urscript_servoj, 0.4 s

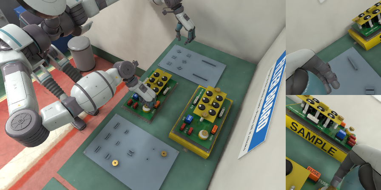R joints 127 34 -89 112 53 -84 81, 764 -1 877, 4 0 -100, 100 -1 4, 10, tips 21 37 153, 23 78 155, 9 56 78. L joints 148 81 -99 108 79 -67 30, 726 486 975, 1 -1 -100, -100 0 -1, 29, tips 22 -33 153, 34 -82 155, 9 -83 154. Torso joints 270. Base. Camera 1031 -477 1721, -31 50 -81, 84 54 2
servoj([2.2223, 0.5894, -1.5472, 1.9629, 0.9209, -1.4694, 1.4068]) # right
rq_move(234) # right
set_thumb([0.021, 0.037, 0.153]) # right
set_index([0.023, 0.078, 0.155]) # right
set_middle([0.009, 0.056, 0.078]) # right
servoj([2.5778, 1.4107, -1.7245, 1.8863, 1.3831, -1.1682, 0.5225]) # left
rq_move(193) # left
set_thumb([0.022, -0.033, 0.153]) # left
set_index([0.034, -0.082, 0.155]) # left
set_middle([0.009, -0.083, 0.154]) # left
set_torso([0.270])
set_base([0.000, 0.000, 0.0000])

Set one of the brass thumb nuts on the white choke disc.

servoj([2.2082, 0.5893, -1.5525, 1.9628, 0.9044, -1.4635, 1.4114]) # right
rq_move(255) # right
set_thumb([0.024, 0.052, 0.149]) # right
set_index([0.025, 0.063, 0.150]) # right
set_middle([0.009, 0.056, 0.079]) # right
servoj([2.5773, 1.4096, -1.7249, 1.8850, 1.3830, -1.1677, 0.5223]) # left
rq_move(192) # left
set_middle([0.009, -0.082, 0.154]) # left
set_base([0.000, 0.000, -0.0002])
